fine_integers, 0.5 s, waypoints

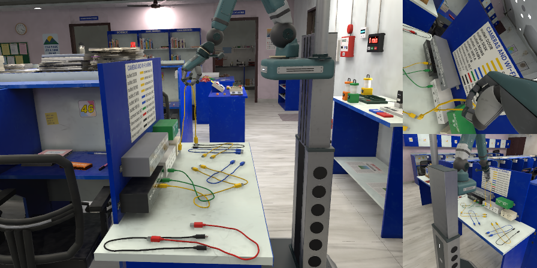R 474 101 398, 9 -18 -98, 88 48 -1, 0, tips 18 39 106, 20 52 108, 7 44 67. Base. Camera 329 1563 546, 7 -97 -24, -100 -6 -3
47404,10055,39834,15165,25495,-1662,0,1777,3885,10644,1954,5225,10830,685,4359,6703,0,0,0

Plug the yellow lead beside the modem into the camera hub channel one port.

46605,22814,39788,19000,26799,-1288,0,1773,4389,10443,1994,4774,10528,685,4449,6405,2,0,-1
